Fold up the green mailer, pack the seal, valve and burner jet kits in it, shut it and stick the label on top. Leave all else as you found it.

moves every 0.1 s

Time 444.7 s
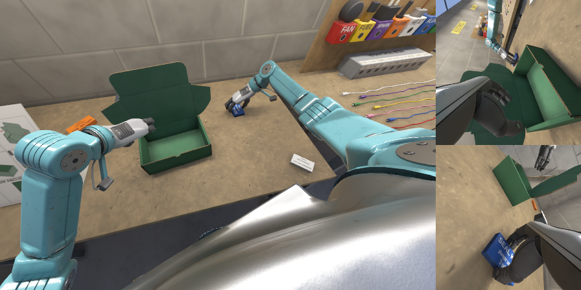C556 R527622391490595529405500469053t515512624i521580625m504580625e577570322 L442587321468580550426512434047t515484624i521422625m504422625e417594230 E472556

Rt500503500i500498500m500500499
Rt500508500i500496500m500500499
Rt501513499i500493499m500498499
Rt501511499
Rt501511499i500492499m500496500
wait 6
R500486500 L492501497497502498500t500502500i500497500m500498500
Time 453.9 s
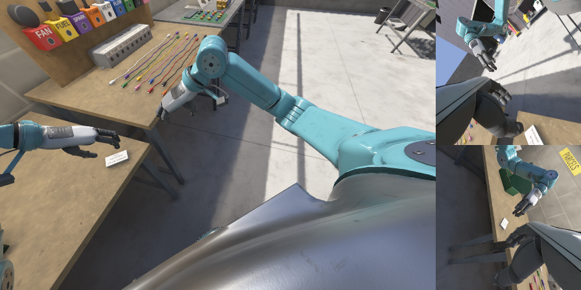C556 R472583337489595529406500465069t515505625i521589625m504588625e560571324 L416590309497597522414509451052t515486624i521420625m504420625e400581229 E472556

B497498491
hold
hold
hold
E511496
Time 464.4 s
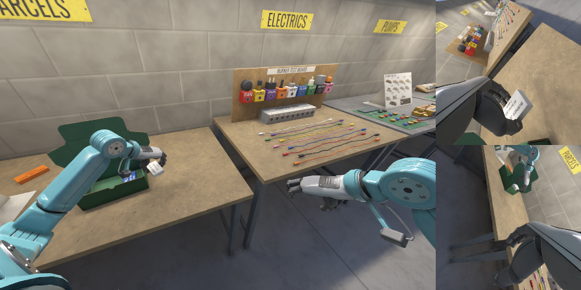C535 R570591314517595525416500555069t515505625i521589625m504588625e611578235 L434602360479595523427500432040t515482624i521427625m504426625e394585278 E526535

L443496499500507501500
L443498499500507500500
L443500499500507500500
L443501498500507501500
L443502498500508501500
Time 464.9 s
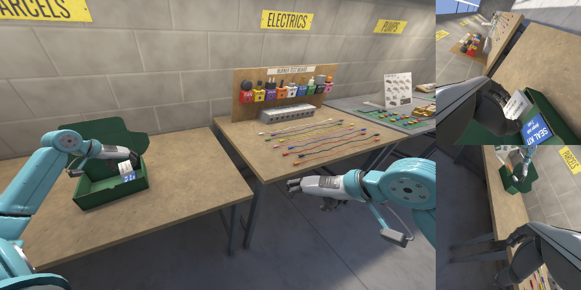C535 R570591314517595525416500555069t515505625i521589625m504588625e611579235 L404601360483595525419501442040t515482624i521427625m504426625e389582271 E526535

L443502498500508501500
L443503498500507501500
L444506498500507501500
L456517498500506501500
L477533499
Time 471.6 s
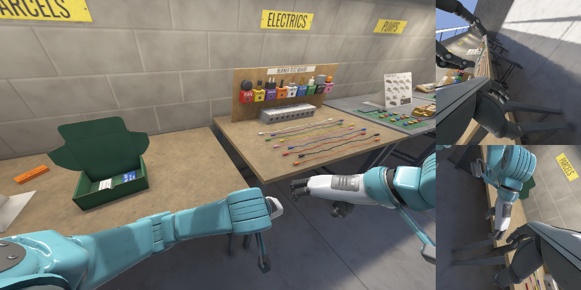C535 R564579302517595525416500555069t515505625i521589625m504588625e614574235 L535606308486595528411500454058t515490625i521417625m504416626e462600295 E526535

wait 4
R501500500
hold
hold
hold
B500502502
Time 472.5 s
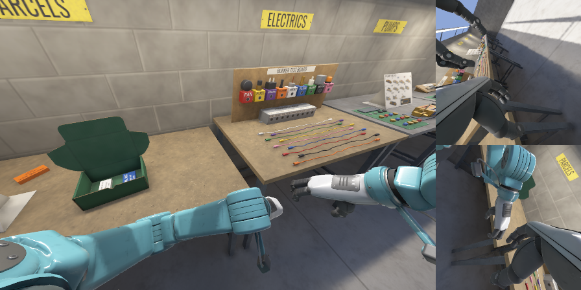C535 R564579302517595525416500555069t515505625i521589625m504588625e614574235 L535606308486595528411500454058t515490625i521417625m504416626e462600295 E526535

B501508508
R499500500 B503517517
B505527526
B506536535
B507543543
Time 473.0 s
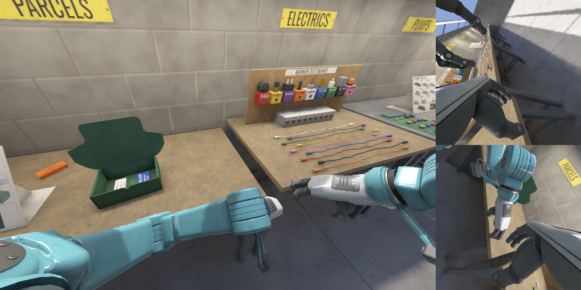C535 R564579302517595525416500555069t515505625i521589625m504588625e613574235 L535606309486595528411500454058t515490625i521417625m504416626e461600295 E526535

B507549550
B508555556
B508560560
B509564563
B509566566
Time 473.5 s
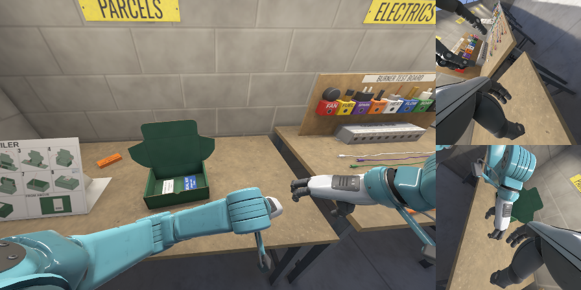C535 R564579302517595525416500555069t515505625i521589625m504588625e614574235 L535606309486595528411500454058t515490625i521417625m504416626e461600295 E526535

B509567568
B508567567
B508566565
B508563563
B508559559
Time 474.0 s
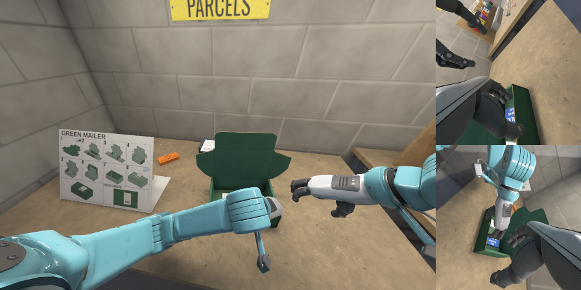C535 R564579302517595525416501555069t515505625i521589625m504588625e614574235 L535606308486595528411500454058t515490625i521417625m504416626e462600295 E526535

B508553554
B507547548
B506540541
B506533533
B505524524
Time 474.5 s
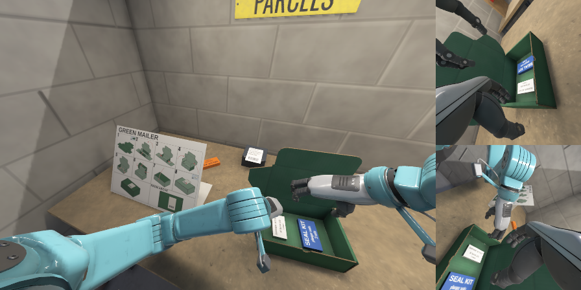C535 R564579302517595525416501555069t515505625i521589625m504588625e614574235 L535606308486595528411500454058t515490625i521417625m504416626e462600295 E526535

B503515515
B501506507
hold
B500501501
B500502502
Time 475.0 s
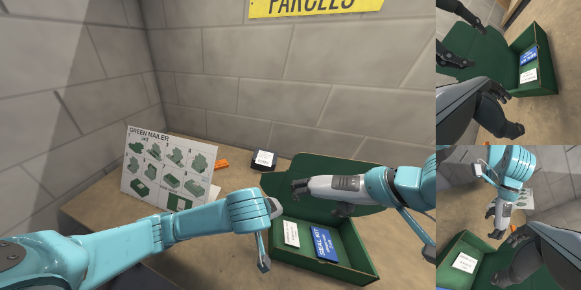C535 R564579302517595525416500555069t515505625i521589625m504588625e613574236 L535606309486595528411500454058t515490625i521417625m504416626e461600295 E526535

B501504503
B501505504
B501506506
B501506507
B502507507
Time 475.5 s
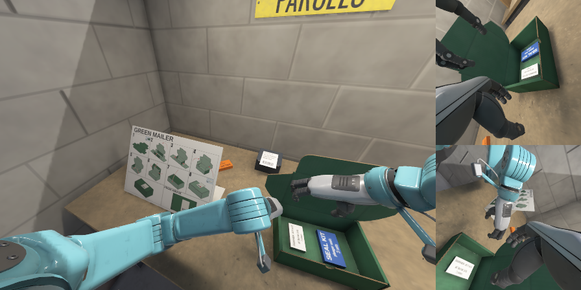C535 R564579302517595525416500555069t515505625i521589625m504588625e614574235 L535606309486595528411500454058t515490625i521417625m504416626e462600295 E526535

B502508507
B501508508
B501509509
B502509510
B502510510
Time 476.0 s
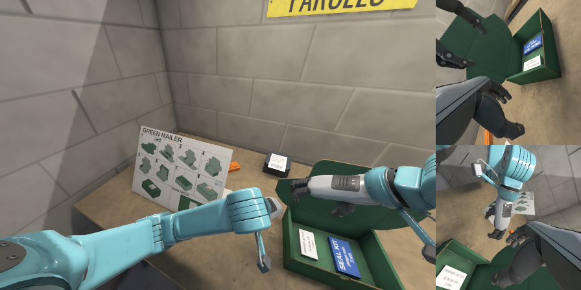C535 R564579302517595525416500555069t515505625i521589625m504588625e614574235 L535606309486595528411500454058t515490625i521417625m504416626e462600295 E526535

B502510510
B502510510
B502510510
B502510510
B502510511
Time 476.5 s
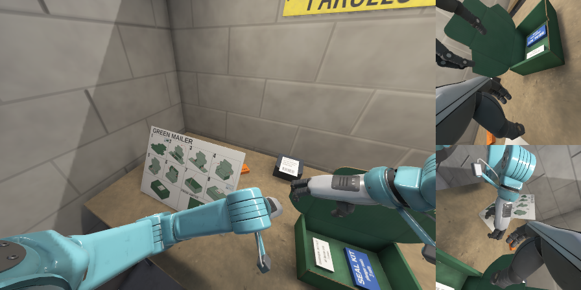C535 R564579302517595525416500555069t515505625i521589625m504588625e614574235 L535606308486595528411500454058t515490625i521417625m504416626e462600295 E526535

B502510511
B502510510
B501510509
B501509509
B502508508
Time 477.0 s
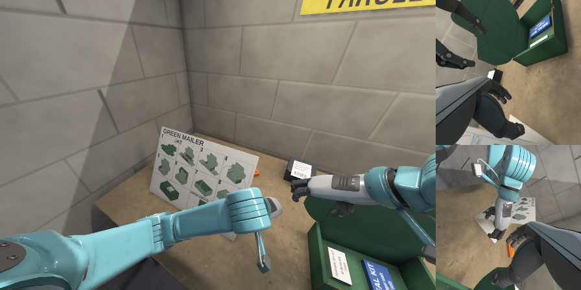C535 R564579302517595525416500555069t515505625i521589625m504588625e614574235 L535606309486595528411500454058t515490625i521417625m504416626e462600295 E526535

B502508508
B501507507
B501506506
B501505505
B501504504
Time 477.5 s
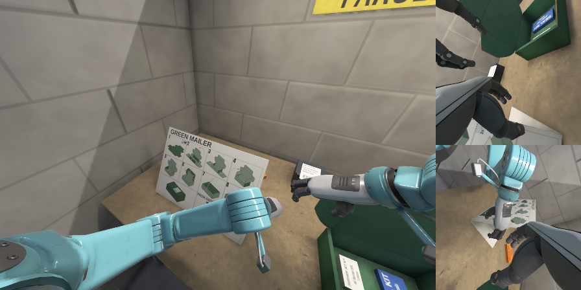C535 R564579302517595525416500555069t515505625i521589625m504588625e614574236 L535606309486595528411500454058t515490625i521417625m504416626e461600295 E526535

B501504504
hold
B500501502
hold
hold
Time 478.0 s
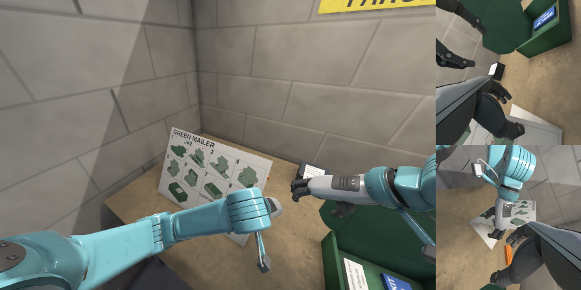C535 R564579302517595525416500555069t515505625i521589625m504588625e614574235 L535606309486595528411500454058t515490625i521417625m504416626e461600295 E526535

B500501500
hold
B500502501
B501502502
B501502502
